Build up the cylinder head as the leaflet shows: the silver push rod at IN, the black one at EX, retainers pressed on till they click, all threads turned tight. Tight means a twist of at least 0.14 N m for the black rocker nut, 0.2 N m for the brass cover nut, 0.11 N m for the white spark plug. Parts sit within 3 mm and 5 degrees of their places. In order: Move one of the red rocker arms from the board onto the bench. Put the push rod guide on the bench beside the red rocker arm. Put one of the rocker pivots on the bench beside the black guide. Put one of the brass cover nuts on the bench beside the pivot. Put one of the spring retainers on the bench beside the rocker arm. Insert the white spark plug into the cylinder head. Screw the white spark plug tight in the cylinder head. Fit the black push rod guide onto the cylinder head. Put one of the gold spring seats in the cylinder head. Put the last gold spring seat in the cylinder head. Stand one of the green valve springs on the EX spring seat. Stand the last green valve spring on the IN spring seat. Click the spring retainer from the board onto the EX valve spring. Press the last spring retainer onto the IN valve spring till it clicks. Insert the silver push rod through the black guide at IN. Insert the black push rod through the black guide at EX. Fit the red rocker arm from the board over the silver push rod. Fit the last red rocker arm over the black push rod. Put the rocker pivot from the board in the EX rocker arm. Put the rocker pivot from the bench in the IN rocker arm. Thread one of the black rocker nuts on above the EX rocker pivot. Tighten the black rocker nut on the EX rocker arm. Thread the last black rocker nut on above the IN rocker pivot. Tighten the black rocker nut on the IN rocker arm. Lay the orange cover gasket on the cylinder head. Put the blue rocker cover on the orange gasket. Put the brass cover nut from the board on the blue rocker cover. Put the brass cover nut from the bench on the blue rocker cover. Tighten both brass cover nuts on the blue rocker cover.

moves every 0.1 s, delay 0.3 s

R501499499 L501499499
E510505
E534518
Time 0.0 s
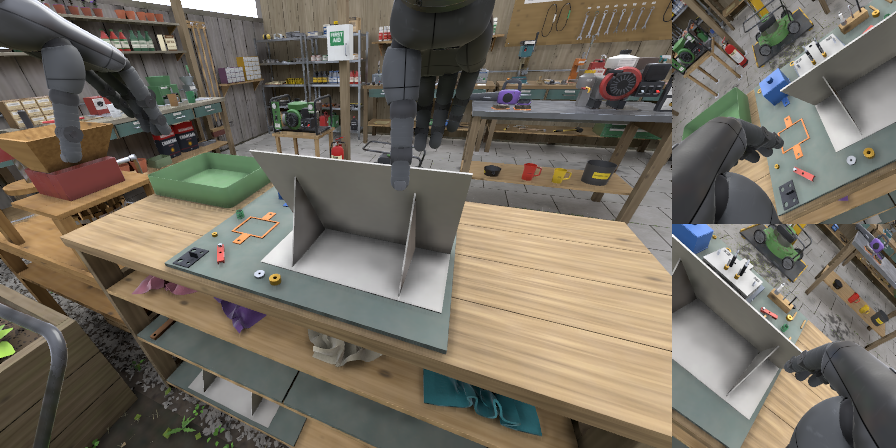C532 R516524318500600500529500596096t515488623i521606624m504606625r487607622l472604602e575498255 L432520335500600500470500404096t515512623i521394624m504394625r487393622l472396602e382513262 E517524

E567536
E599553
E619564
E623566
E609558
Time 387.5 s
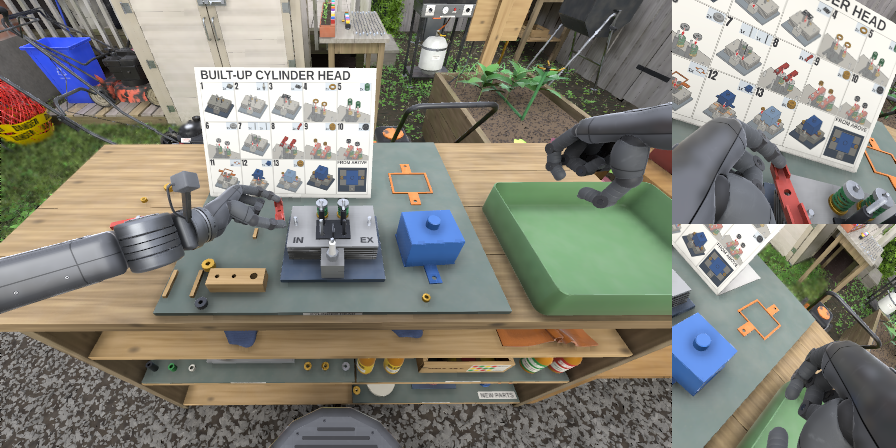C547 R580563324501600500474500597016t518525606i517568608m506543574r490540566l478539559e635543251 L467597348582552524528499404039t514490624i515416626m506455563r490457556l478458551e371569274 E500545

L462508504494502530500
L463510504494503530500
L463511504494502530500
L463512504494502530500
L464513503494502529500t500480498
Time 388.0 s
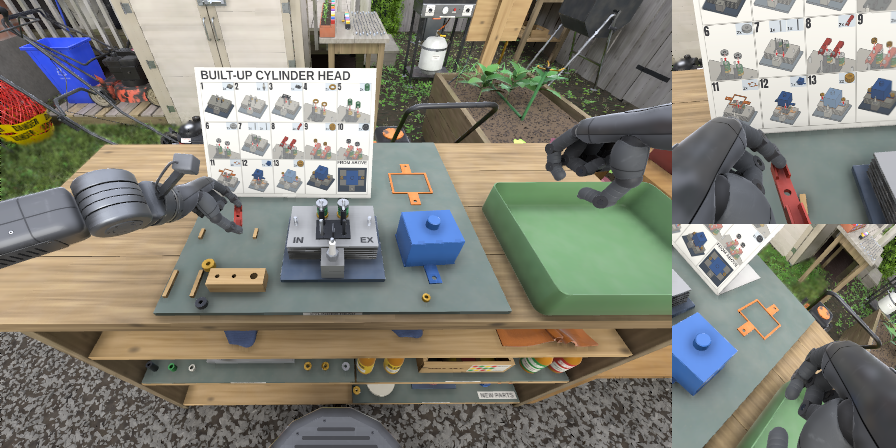C547 R580563324501600500474500597016t518525606i517568608m506543574r490540566l478539559e635543251 L444601348541590513524503403039t514490624i515416626m506455563r490457556l478458551e369556273 E500545

L465513504494502529500
L466514504495502529500e500492500
L468514504495502529500
L470515503494502529500
L472516503494502529500
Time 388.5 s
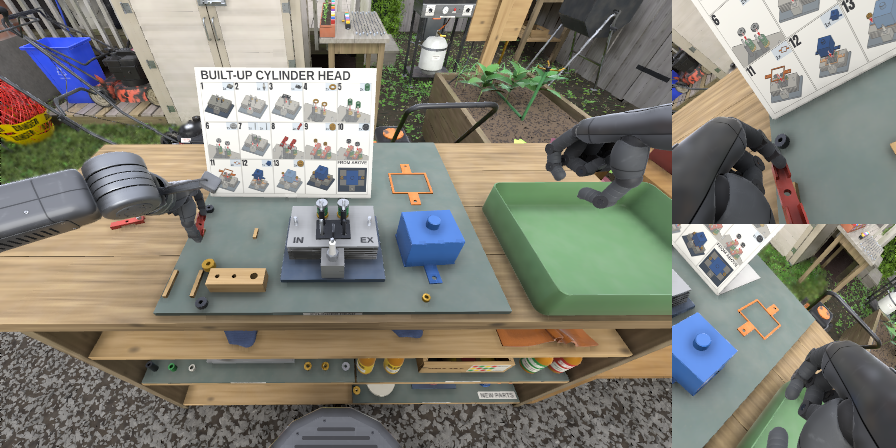C547 R580563324501600500474500597016t518525606i517568608m506543574r490540566l478539559e635543251 L423608348489599502518504402039t513490624i515416626m506455563r490457556l478458551e372553278 E500545

L474517503495502529500
L476517503495501527500e504499507
L479517502496501522500
L485517502497501516500
L491517502498501509500
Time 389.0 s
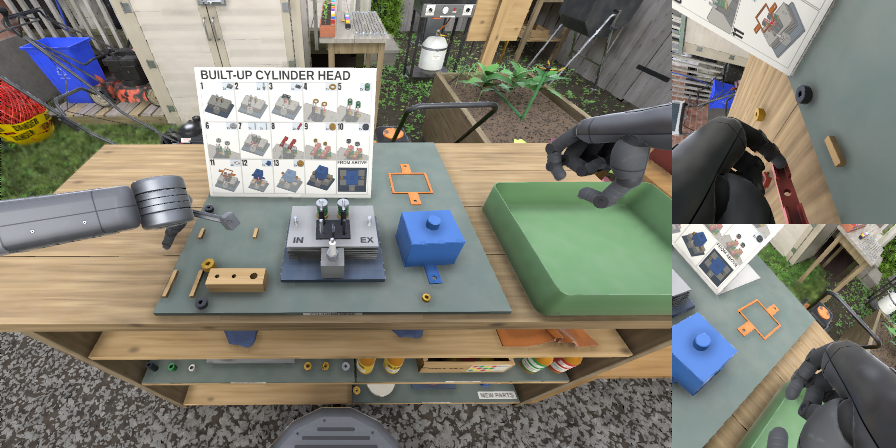C547 R580563323501600500474500597016t518525606i517568608m506543574r490540566l478539559e635543251 L407614348441581495513503401039t513490624i515416626m506455563r490457556l478458551e378554287 E500545

L495515502499500504500t503480498
L498512502
L499508502
L499505502
hold
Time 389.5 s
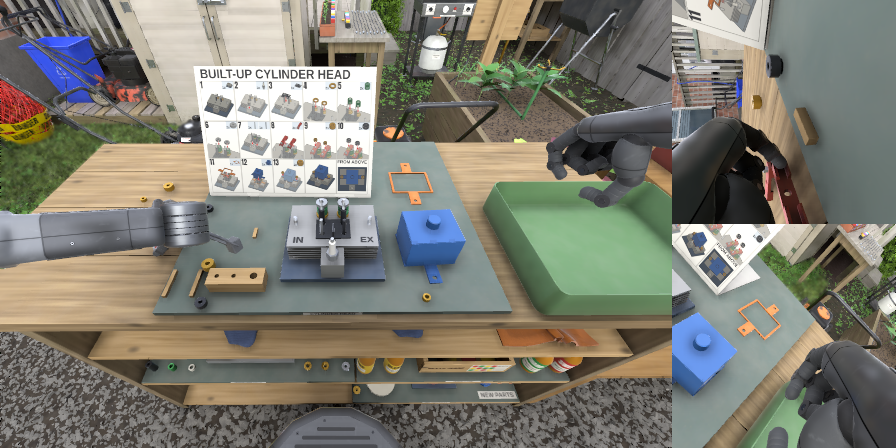C548 R580563323501600500474500597016t518525606i517568608m506543574r490540566l478539559e635543251 L402620348429570493512502401039t514490624i515416626m506455563r490457556l478458551e380557291 E500545

L499504502
hold
hold
Lt501490499i501511499
Lt501500500i501500500
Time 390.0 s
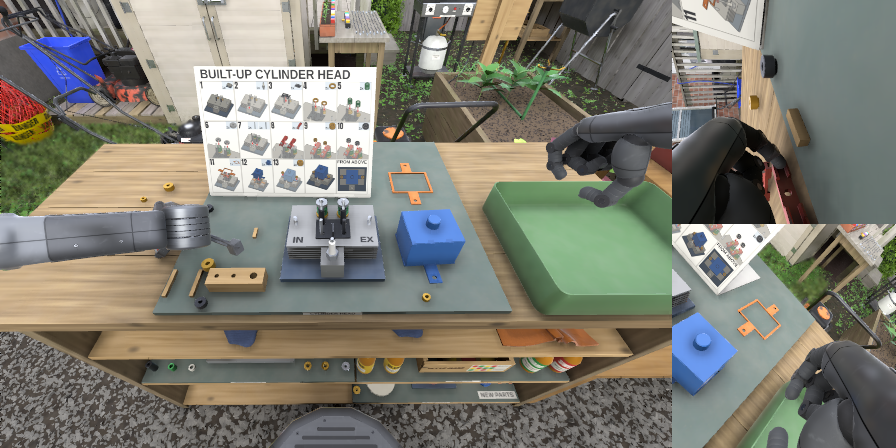C548 R580563323501600500474500597016t518525606i517568608m506543574r490540566l478539559e634543251 L402621348429570493512503401039t514490624i515417626m506455563r490457556l478458551e380557291 E500545

Lt500501500i500499500
Lt500502500i500498500
Lt501503500i500498500
Lt501503500i500497500
Lt502510500i500492500m500501504r500502504l500502502
Lt502514500i500490500m500501507r500501503l501502503
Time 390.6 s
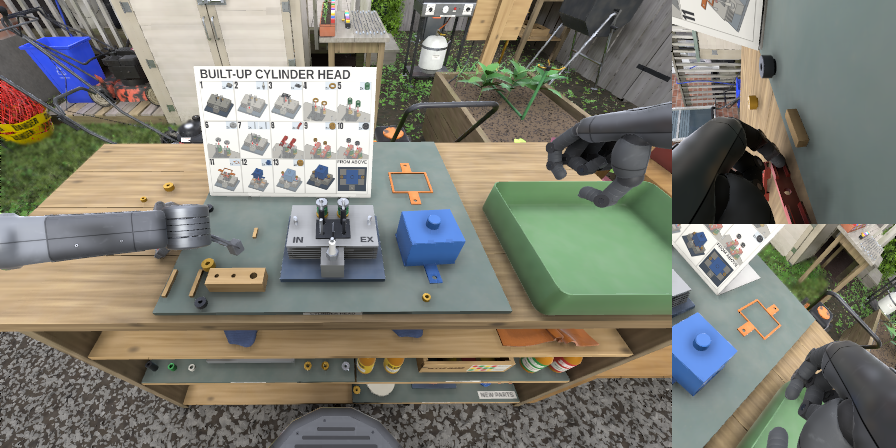C548 R580563323501600500474500597016t518525606i517568608m506543574r490540566l478539559e634543251 L402621348429570493512502401042t513492624i515414626m506455563r490457556l478458551e381557291 E500545

Lt503514500m500502507r500502507l501502506
Lt503510499m500500506r500500504
L499501502i500499500m500500504r500500504
L499498502t502501500m500499503r500500502l500500502
L499493502500500498500t501498500r500500502l500500502
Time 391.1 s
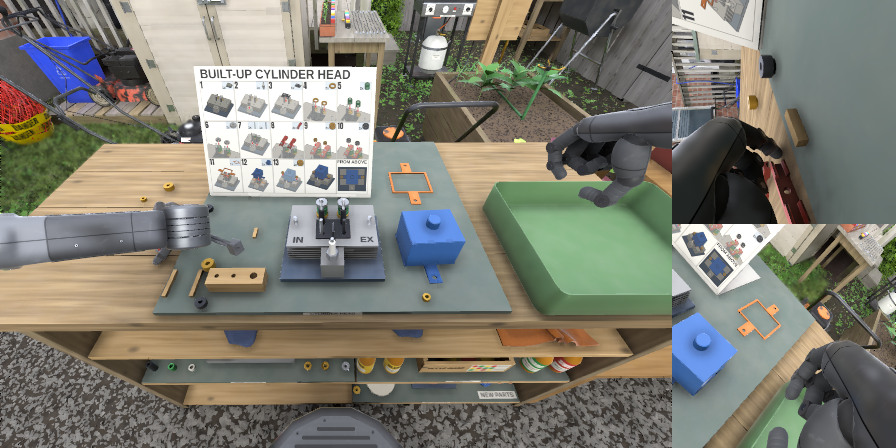C548 R580563323501600500474500597016t518525606i517568608m506543574r490540566l478539559e634543251 L402621348429570493512502401063t515508624i515403626m506457571r490459562l479461557e380557291 E500545

L498487502501500494500t499495501
L496484502502499485500t499495501r500501501
L494486502503498475500r500501501e470487455
L492488502504497467500
L491491501505496461500
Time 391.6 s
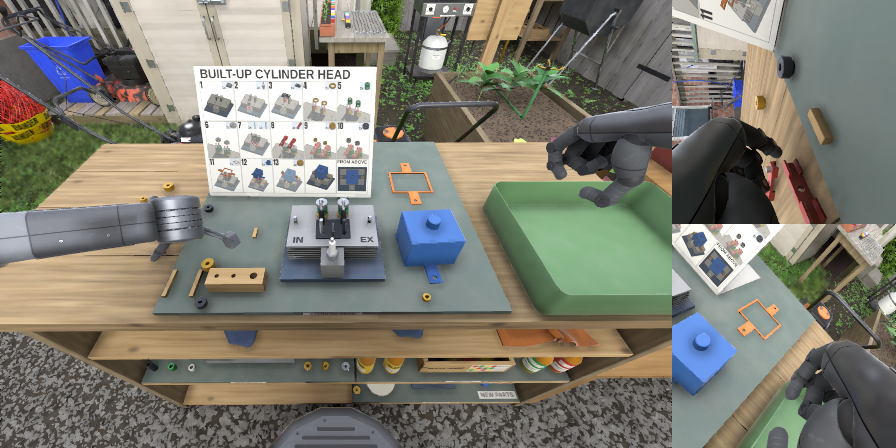C548 R580563323501600500474500597016t518525606i517568608m506543574r490540566l478539559e634543251 L402617348434575494512502401062t516507624i515403626m506456574r490459565l479461559e379555289 E500545

L490494501507496458500
L490495502508496457500
L489496502508497456500
L490497501509497457500
L490499501509496461500
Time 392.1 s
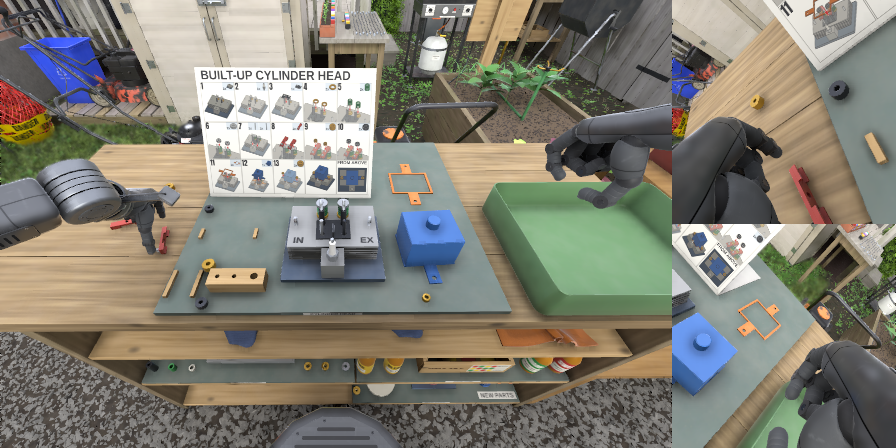C547 R580563324501600500474500597016t518525606i517568608m506543574r490540566l478539559e635543251 L401612349502600502521501402060t515504625i515403626m506456574r490460566l479461559e365554262 E500545

L491503502507497469500
L493507502506498475500
L495511502504498481500
L495514502503498487500
L497514501
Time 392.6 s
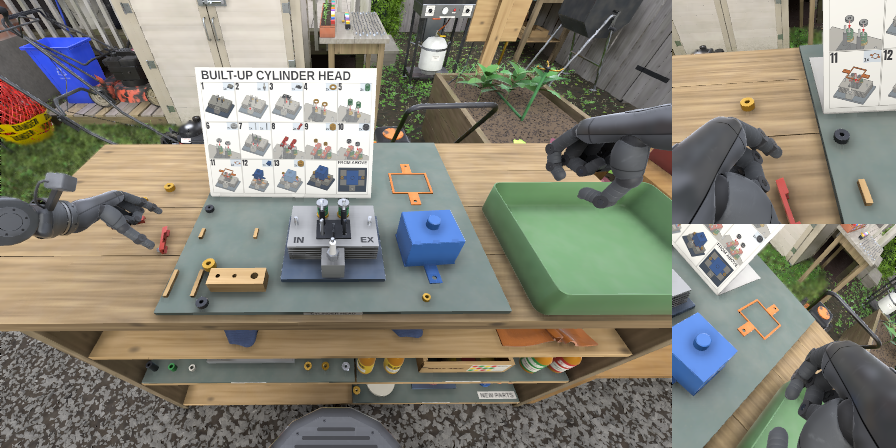C547 R581563324501600500474500597016t518525606i517568608m506543574r490540566l478539559e635543251 L400610349560579516526500403060t515504625i515403626m506456574r490460566l479461559e362556249 E500545

L497512501500499498500
hold
hold
L498503502
hold
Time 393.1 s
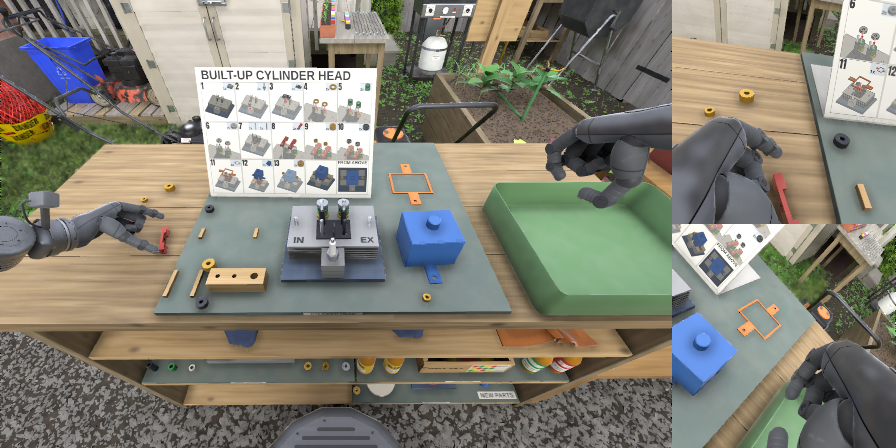C547 R580564324501600500474500597016t518525606i517568608m506543574r490540566l478539559e635543251 L399614349568571520528500404060t515504625i515403626m506456574r490460566l479461559e362557249 E500545

hold
L498507502
L498512502500499499500
L497516502
L497518502
L497516502
L498512501
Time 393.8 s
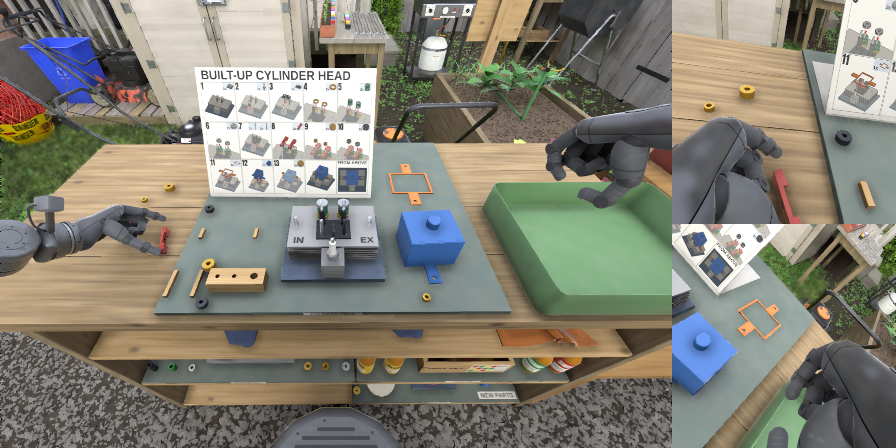C547 R580563324501600500474500597016t518525606i517568608m506543574r490540566l478539559e635543251 L399617350568570520529500404060t515504625i515403626m506456574r490460566l479461559e362558250 E500545

L498507501
hold
Lt499498501i500503501
Lt500491501i501510501m500500498r500500498l500500498
Lt500484502i501517502m500500497r500500497
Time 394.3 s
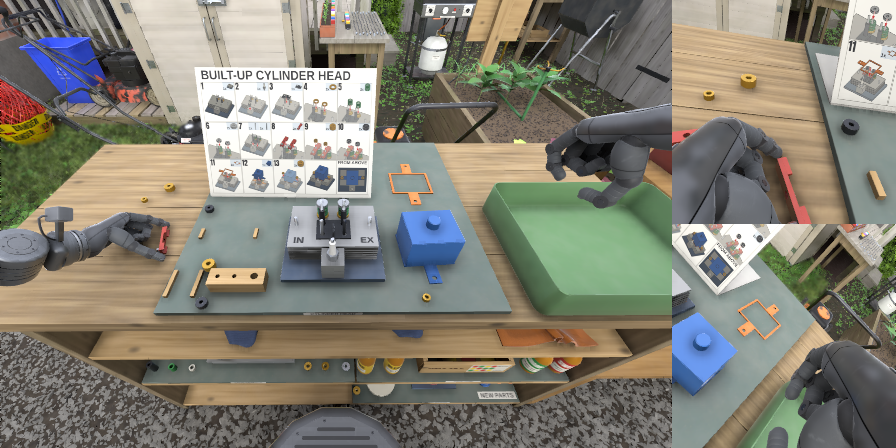C547 R580563324501600500474500597016t518525606i517568608m506543574r490540566l478539559e635543251 L399621350568570521529500404060t515504625i515403626m506456574r490460566l479461559e362559252 E500545

Lt499484501i500516501m500500497l501500497
Lt499488500i500511500m500500497r500500497
Li500510500m500500497r500500497l501499498
Li500510500m500500497l501499498
Lt499489500i500511500m500500497r500500497l500500498
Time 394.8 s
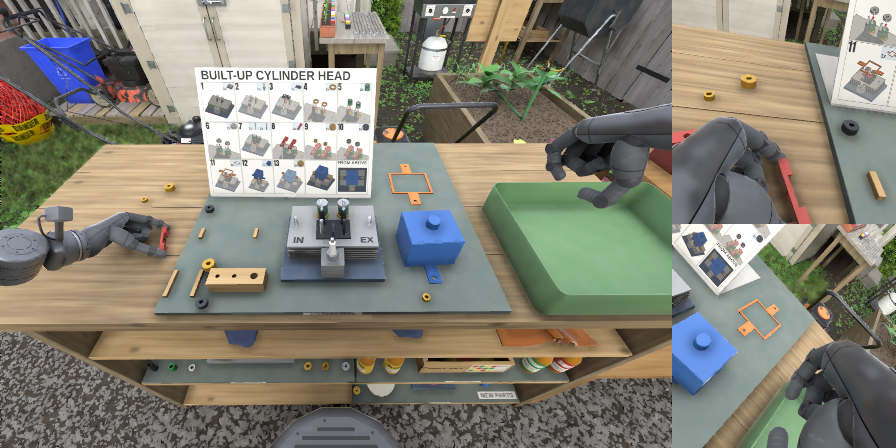C547 R580564324501600500474500597016t518525606i517568608m506543574r490540566l478539559e635543251 L399621350568570521529500404045t517495626i516413627m506456571r490460563l479461557e362559252 E500545

Lm500500497l500500498
L498502502
L498500502499500501500m500500497r500499498l500499498
L499496502498500504500
L500493501497500508500
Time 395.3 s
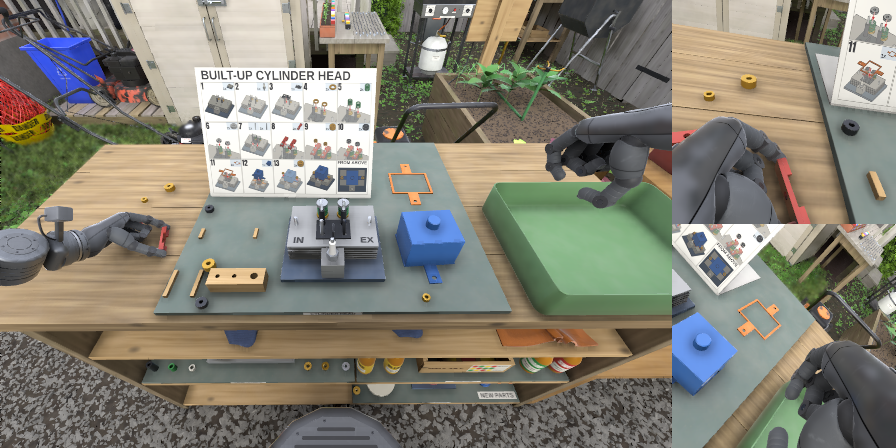C547 R580564324501600500474500597016t518525606i517568608m506543574r490540566l478539559e635543251 L399621350568570521529500404045t516495626i516413627m506456566r491460559l479460553e362559252 E500545

L501494501496500512500t501489500m500499499r499499499l500499499
L500498502496500515500
L500500503495500517500
L501500504494500520500r500499499
L502500504493500523500
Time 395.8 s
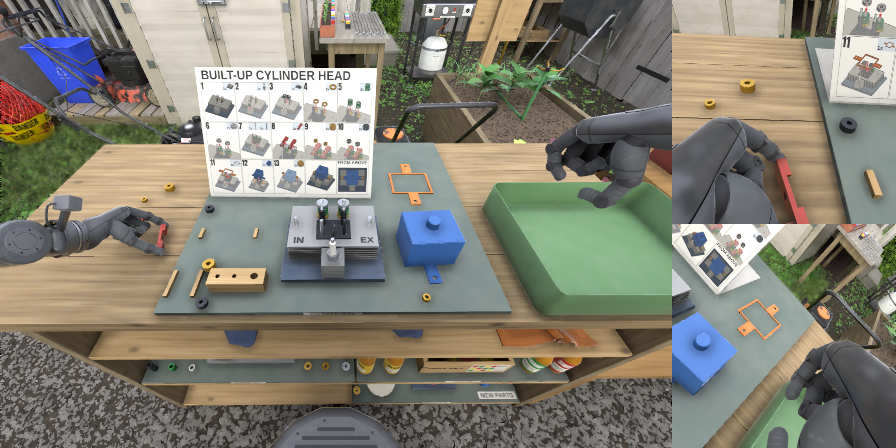C547 R580563324501600500474500597016t518525606i517568608m506543574r490540566l478539559e635543251 L400618349558580517529500404045t515495626i516413627m506456563r490458557l478459552e362557251 E500545

L502500504493500525500e499492501
L502500504492500525500
L503500504492500525500
L503502504492500526500
L503502504492501525500
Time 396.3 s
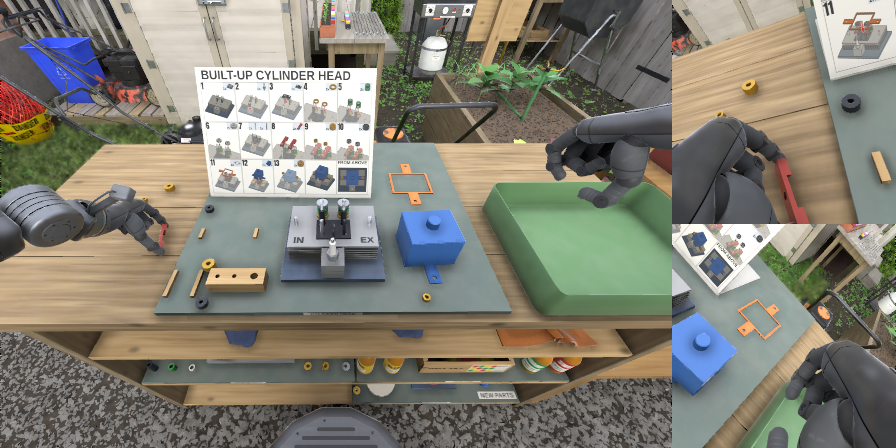C547 R580564324501600500474500597016t518525606i517568608m506543574r490540566l478539559e635543251 L400618350518598505529500404045t516495626i516413627m506455563r490457556l478458551e364554261 E500545

L503503504492501525500
L503504503492500525500e511492522
L503504503492500525500
L503504503492500526500
L503505503492500525500
